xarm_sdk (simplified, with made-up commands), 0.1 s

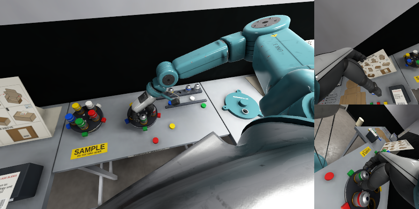R 372 -129 122, 1 0 -100, 19 98 0, 38, tips 15 20 124, 24 74 125, 6 74 125. L 446 351 528, 0 0 -100, -100 0 0, 96, tips 15 12 123, 21 -106 124, 4 -106 125. Base. Head -31 54. Camera 105 -38 589, 51 -31 -81, -52 -85 0
right.set_servo_cartesian([371.7, -128.7, 122.3, -179.9, 0.3, 168.8])
right.set_gripper_position(338)
right.move_thumb(14.9, 20.4, 124.3)
right.move_index(23.8, 73.6, 125.3)
right.move_middle(6.2, 73.5, 125.3)
left.set_servo_cartesian([445.8, 351.2, 528.5, 179.9, -0.1, -90.0])
left.set_gripper_position(850)
left.move_thumb(15.1, 12.0, 123.1)
left.move_index(21.2, -105.6, 124.2)
left.move_middle(4.1, -106.2, 125.3)
base.move(0.0, 0.0, 0.0)
head.move(-31.3, 53.8)

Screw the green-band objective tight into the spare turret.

right.set_servo_cartesian([373.0, -128.3, 122.3, -179.9, 0.3, 185.8])
right.set_gripper_position(341)
right.move_thumb(14.5, 20.2, 124.3)
right.move_index(23.3, 73.3, 125.5)
right.move_middle(6.3, 73.6, 125.3)
left.set_servo_cartesian([445.8, 350.9, 528.5, 179.9, -0.1, -90.0])
base.move(-0.2, -0.1, 0.0)
head.move(-31.1, 53.8)
